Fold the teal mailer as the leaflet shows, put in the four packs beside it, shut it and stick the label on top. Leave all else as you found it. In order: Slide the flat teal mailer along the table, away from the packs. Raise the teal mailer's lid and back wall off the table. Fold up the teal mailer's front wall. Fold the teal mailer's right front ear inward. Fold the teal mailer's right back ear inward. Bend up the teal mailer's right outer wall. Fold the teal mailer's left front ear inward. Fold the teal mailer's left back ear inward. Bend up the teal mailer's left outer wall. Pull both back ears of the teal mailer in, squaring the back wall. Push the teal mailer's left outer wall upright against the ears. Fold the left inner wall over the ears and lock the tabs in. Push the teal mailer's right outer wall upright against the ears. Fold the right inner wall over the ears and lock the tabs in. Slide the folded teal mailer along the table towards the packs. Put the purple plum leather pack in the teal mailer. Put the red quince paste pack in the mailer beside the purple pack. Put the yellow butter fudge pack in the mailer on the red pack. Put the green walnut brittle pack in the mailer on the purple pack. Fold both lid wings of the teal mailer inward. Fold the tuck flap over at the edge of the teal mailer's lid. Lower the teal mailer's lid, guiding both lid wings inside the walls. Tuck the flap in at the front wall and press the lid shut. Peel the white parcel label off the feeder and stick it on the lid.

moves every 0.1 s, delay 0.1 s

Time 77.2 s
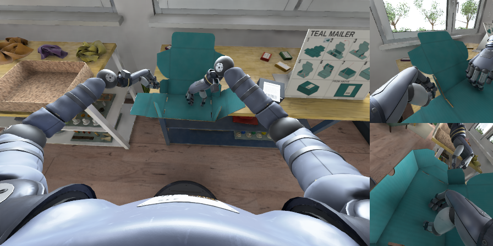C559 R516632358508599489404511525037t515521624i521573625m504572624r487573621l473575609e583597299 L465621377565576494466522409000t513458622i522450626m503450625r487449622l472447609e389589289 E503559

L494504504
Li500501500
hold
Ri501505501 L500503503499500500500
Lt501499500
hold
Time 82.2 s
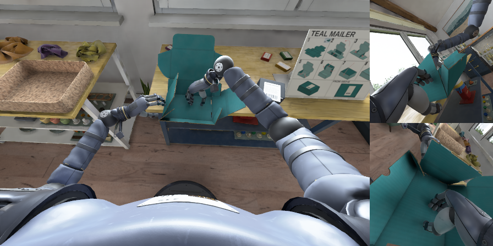C559 R516632359508599490404511525036t515521624i521573625m504571625r487573621l473575609e583597299 L472628346573561532444580476062t515492625i520415625m504415626r488414622l473415610e399618254 E503559

Rm500519505 L492507497502495495500i502492500
L485510494504491492500
L482515492506488490500
L481521493507486489500i501502500
Ri499503500 L485526495507486489500i501503500
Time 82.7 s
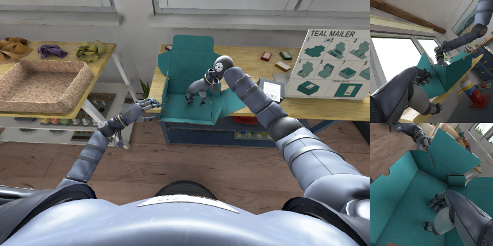C559 R516632359508599490404510525037t515521624i521573626m504572625r487573621l473575609e583597299 L465632343574546549461589475066t515492625i522407625m504415626r488414622l473415610e408625240 E503559

L489528496507487490500i500505500
L494525498505489492500i500504500
L497518499503493495500i499504500
L498510500502496497500e509502497
Ri500501501 L499505501
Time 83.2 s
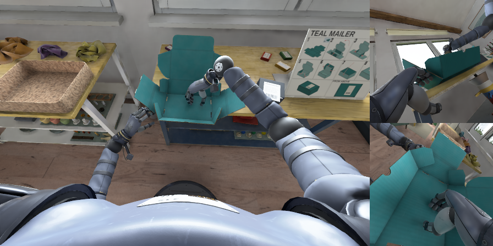C559 R516632359508599490404510525037t515521624i520574625m504572625r487573621l473575609e582597299 L461641341570531564477595479063t515492625i521414625m504415626r488414622l473415610e423630233 E503559

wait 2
Ri501501500
hold
Ri501500500
L499501502
hold
Ri501499500m499519505
